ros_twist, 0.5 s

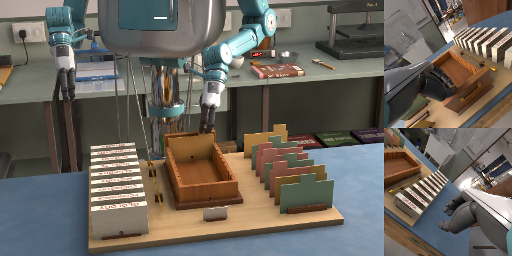R 422 -111 242, 0 0 -100, 87 49 0, 25, tips 15 27 125, 21 66 125, 4 67 125. L 284 232 125, 9 -18 -98, -92 -39 -1, 1, tips 16 -39 124, 21 -56 124, 3 -54 124. Base. Camera 1687 703 690, -88 -32 -36, -33 94 -3

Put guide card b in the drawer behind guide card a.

right_twist: {linear: {x: 0.000, y: 0.000, z: 0.000}, angular: {x: 0.00, y: 0.00, z: 0.00}}
right_gripper: {position: 0.025}
right_thumb: {thumb_x: 0.000, thumb_y: 0.000, thumb_z: 0.000}
right_index: {index_x: 0.000, index_y: 0.000, index_z: 0.000}
right_middle: {middle_x: 0.000, middle_y: 0.000, middle_z: 0.000}
left_twist: {linear: {x: 0.037, y: 0.105, z: 0.072}, angular: {x: 0.08, y: 0.03, z: 0.04}}
left_gripper: {position: 0.021}
left_thumb: {thumb_x: 0.000, thumb_y: 0.021, thumb_z: 0.000}
left_index: {index_x: 0.000, index_y: -0.020, index_z: 0.002}
left_middle: {middle_x: 0.000, middle_y: -0.021, middle_z: 0.002}
cmd_vel: {linear: {x: 0.000, y: 0.000}, angular: {z: 0.000}}
